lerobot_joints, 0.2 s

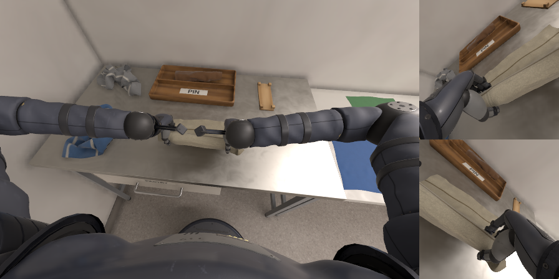R joints 77 26 -102 120 34 -87 100, 455 -30 948, 1 0 -100, 100 1 1, 37, tips 14 3 124, 24 55 127, 9 55 129, -13 56 122, -27 53 108. L joints 85 56 -112 130 32 -69 91, 453 193 948, -1 0 -100, -100 -1 1, 33, tips 16 -16 124, 21 -64 126, 4 -63 127, -13 -67 122, -27 -56 110. Torso joints 769. Base. Head 6 57. Camera 120 7 1466, 54 5 -84, 10 -100 0
{"right_j1.pos": 76.9, "right_j2.pos": 25.8, "right_j3.pos": -101.6, "right_j4.pos": 120.0, "right_j5.pos": 33.8, "right_j6.pos": -87.0, "right_j7.pos": 100.5, "right_grip.pos": 39, "right_thumb_x.pos": 14.4, "right_thumb_y.pos": 2.6, "right_thumb_z.pos": 124.3, "right_index_x.pos": 24.0, "right_index_y.pos": 55.4, "right_index_z.pos": 127.1, "right_middle_x.pos": 9.0, "right_middle_y.pos": 54.7, "right_middle_z.pos": 128.5, "right_ring_x.pos": -12.7, "right_ring_y.pos": 55.8, "right_ring_z.pos": 122.4, "right_little_x.pos": -27.3, "right_little_y.pos": 53.4, "right_little_z.pos": 108.4, "left_j1.pos": 85.3, "left_j2.pos": 56.4, "left_j3.pos": -112.2, "left_j4.pos": 130.2, "left_j5.pos": 31.5, "left_j6.pos": -68.6, "left_j7.pos": 91.3, "left_grip.pos": 34, "left_thumb_x.pos": 16.3, "left_thumb_y.pos": -15.5, "left_thumb_z.pos": 124.3, "left_index_x.pos": 21.4, "left_index_y.pos": -63.5, "left_index_z.pos": 125.8, "left_middle_x.pos": 4.3, "left_middle_y.pos": -63.2, "left_middle_z.pos": 126.7, "left_ring_x.pos": -12.9, "left_ring_y.pos": -66.7, "left_ring_z.pos": 122.4, "left_little_x.pos": -27.4, "left_little_y.pos": -56.2, "left_little_z.pos": 109.6, "t1.pos": 768.6, "forward.pos": 0.0, "left.pos": 0.0, "turn_left.pos": 0.0, "pan.pos": 5.6, "tilt.pos": 57.3}

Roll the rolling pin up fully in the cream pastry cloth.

{"right_j1.pos": 79.6, "right_j2.pos": 26.3, "right_j3.pos": -98.8, "right_j4.pos": 122.8, "right_j5.pos": 37.8, "right_j6.pos": -89.5, "right_j7.pos": 99.4, "right_grip.pos": 23, "right_thumb_x.pos": 17.8, "right_thumb_y.pos": 51.7, "right_thumb_z.pos": 114.3, "right_index_x.pos": 18.2, "right_index_y.pos": 30.6, "right_index_z.pos": 116.2, "right_middle_x.pos": 5.0, "right_middle_y.pos": 37.9, "right_middle_z.pos": 120.2, "right_ring_x.pos": -12.2, "right_ring_y.pos": 50.9, "right_ring_z.pos": 120.3, "right_little_x.pos": -27.3, "right_little_y.pos": 53.1, "right_little_z.pos": 108.3, "left_j1.pos": 88.9, "left_j2.pos": 57.6, "left_j3.pos": -110.6, "left_j4.pos": 133.7, "left_j5.pos": 36.0, "left_j6.pos": -71.6, "left_j7.pos": 90.4, "left_grip.pos": 19, "left_thumb_x.pos": 18.1, "left_thumb_y.pos": -51.9, "left_thumb_z.pos": 114.3, "left_index_x.pos": 19.8, "left_index_y.pos": -44.5, "left_index_z.pos": 119.7, "left_middle_x.pos": 4.9, "left_middle_y.pos": -50.3, "left_middle_z.pos": 121.5, "left_ring_x.pos": -12.0, "left_ring_y.pos": -59.7, "left_ring_z.pos": 120.5, "left_little_x.pos": -27.4, "left_little_y.pos": -56.1, "left_little_z.pos": 109.6, "t1.pos": 768.9, "forward.pos": 0.0, "left.pos": 0.0, "turn_left.pos": 0.0, "pan.pos": 5.6, "tilt.pos": 57.2}
